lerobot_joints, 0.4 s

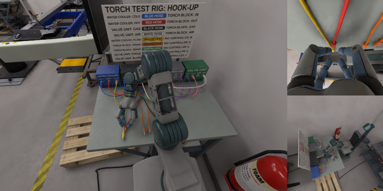R joints -11 -3 33 113 -54 65 -152, 365 220 52, -68 19 -70, -67 -55 50, 34, tips 0 -27 157, 26 0 157, 0 26 157, -26 0 157. Torso joints 578. Base. Head -6 49. Camera 18 155 687, 66 -7 -75, -10 -100 0
{"j1.pos": -10.8, "j2.pos": -2.8, "j3.pos": 33.2, "j4.pos": 113.2, "j5.pos": -54.5, "j6.pos": 65.1, "j7.pos": -151.9, "grip.pos": 21, "thumb_x.pos": 0.0, "thumb_y.pos": -26.7, "thumb_z.pos": 157.2, "index_x.pos": 26.4, "index_y.pos": 0.0, "index_z.pos": 157.4, "middle_x.pos": 0.0, "middle_y.pos": 26.1, "middle_z.pos": 157.1, "ring_x.pos": -26.1, "ring_y.pos": 0.0, "ring_z.pos": 157.1, "t1.pos": 577.7, "forward.pos": 0.0, "left.pos": 0.0, "turn_left.pos": 0.0, "pan.pos": -5.7, "tilt.pos": 48.6}

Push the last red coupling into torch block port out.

{"j1.pos": -10.1, "j2.pos": -4.4, "j3.pos": 36.9, "j4.pos": 111.5, "j5.pos": -51.9, "j6.pos": 64.9, "j7.pos": -155.9, "grip.pos": 21, "thumb_x.pos": 0.0, "thumb_y.pos": -26.4, "thumb_z.pos": 157.1, "index_x.pos": 26.8, "index_y.pos": 0.0, "index_z.pos": 157.2, "middle_x.pos": 0.0, "middle_y.pos": 26.2, "middle_z.pos": 157.1, "ring_x.pos": -26.2, "ring_y.pos": 0.0, "ring_z.pos": 157.0, "t1.pos": 577.7, "forward.pos": 0.0, "left.pos": 0.0, "turn_left.pos": 0.0, "pan.pos": -5.8, "tilt.pos": 48.6}
